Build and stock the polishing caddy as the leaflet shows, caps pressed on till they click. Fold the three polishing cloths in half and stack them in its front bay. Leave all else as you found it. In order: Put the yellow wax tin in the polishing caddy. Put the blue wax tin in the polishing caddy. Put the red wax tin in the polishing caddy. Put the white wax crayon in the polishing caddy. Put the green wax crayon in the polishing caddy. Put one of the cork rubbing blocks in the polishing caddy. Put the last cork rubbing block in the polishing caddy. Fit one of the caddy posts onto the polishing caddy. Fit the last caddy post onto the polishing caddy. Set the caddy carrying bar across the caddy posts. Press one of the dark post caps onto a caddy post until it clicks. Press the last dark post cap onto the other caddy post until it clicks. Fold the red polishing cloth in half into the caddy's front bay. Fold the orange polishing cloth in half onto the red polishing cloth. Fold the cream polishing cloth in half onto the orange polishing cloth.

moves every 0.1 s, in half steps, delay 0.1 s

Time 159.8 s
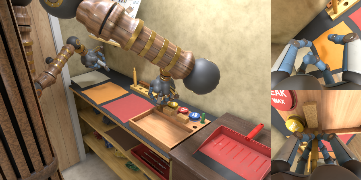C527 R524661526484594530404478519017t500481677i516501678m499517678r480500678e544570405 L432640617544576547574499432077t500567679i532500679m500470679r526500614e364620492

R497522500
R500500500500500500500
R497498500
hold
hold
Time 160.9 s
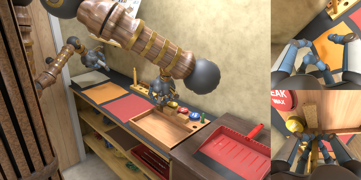C527 R524661526485594529404478520017t500481677i516502678m500518679r479500679e544570405 L432640617544577547574499432077t500567679i532500679m500470679r526500614e364620492

R497502500t500498500i502500500m500501500r499500500
Rt500498499i502500499m500502499r499500499
Rt500496499i504500499m500504499r497500499
Rt500492501i510499500m500508500r494500500
Rt500494502i509498501r495500500
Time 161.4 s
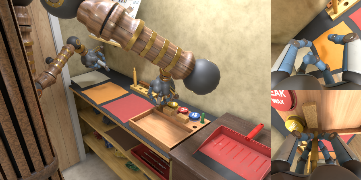C527 R524662527484594529404478519025t500477677i520502678m500522678r476500678e544571405 L432640617544577547574499432077t500567679i532500679m500470679r526500614e364620492

Rt500497502
Rr499500500
hold
hold
R499486499t500496500i504500500m500504500r496500500
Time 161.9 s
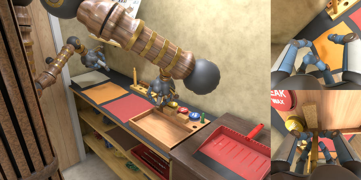C527 R524662527484594529404478519036t500473679i527500679m500528679r472500679e544571405 L432640617544577547574499432077t500567679i532500679m500470679r526500614e364620492

R499472499t500490500i510500500m500509500r491500500
R499458499m500509500r491500500
R499446499
R497432500
R499424499
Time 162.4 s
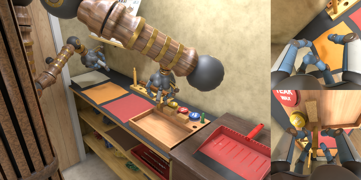C527 R524651526485594529404478520054t500463679i537500679m500537679r463500679e546567404 L432640617544576547574499432077t500567679i532500679m500470679r526500614e364620492

R499420499
R497420503e521460506
R494426516e521462522
R488438533500500503500e515472536
R488466554503502506500
